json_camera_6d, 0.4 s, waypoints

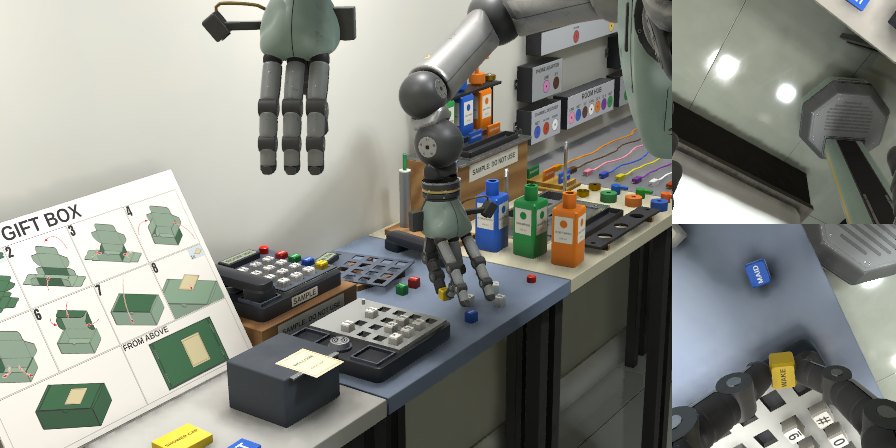R 176 100 1802, 7 97 24, 44 18 -88, 12, tips 0 -16 145, 23 93 136, 0 13 147, -23 93 136. L -30 -86 1130, 4 95 31, 16 -31 94, 126, tips 0 76 145, 23 -74 147, 0 -74 147, -23 -74 147. Base. Camera 743, -3 -95 -31
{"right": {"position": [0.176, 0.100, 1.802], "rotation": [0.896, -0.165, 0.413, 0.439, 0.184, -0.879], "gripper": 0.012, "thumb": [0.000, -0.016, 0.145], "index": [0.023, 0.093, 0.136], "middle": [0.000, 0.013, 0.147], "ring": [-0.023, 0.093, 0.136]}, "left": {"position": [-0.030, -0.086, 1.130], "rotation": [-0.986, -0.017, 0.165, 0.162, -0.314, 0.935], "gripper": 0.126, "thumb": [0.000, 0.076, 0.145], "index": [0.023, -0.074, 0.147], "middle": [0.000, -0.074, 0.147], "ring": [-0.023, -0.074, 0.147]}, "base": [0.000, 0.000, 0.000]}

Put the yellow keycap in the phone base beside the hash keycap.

{"right": {"position": [0.150, 0.117, 1.773], "rotation": [0.617, -0.264, 0.741, 0.781, 0.090, -0.618], "gripper": 0.000, "thumb": [0.000, -0.012, 0.145], "index": [0.023, 0.093, 0.136], "middle": [0.000, 0.007, 0.145], "ring": [-0.023, 0.093, 0.137]}, "left": {"position": [-0.030, -0.085, 1.129], "rotation": [-0.986, -0.018, 0.165, 0.162, -0.314, 0.935], "gripper": 0.126, "thumb": [0.000, 0.076, 0.145], "index": [0.023, -0.074, 0.147], "middle": [0.000, -0.074, 0.147], "ring": [-0.023, -0.074, 0.147]}, "base": [0.000, 0.000, 0.000]}
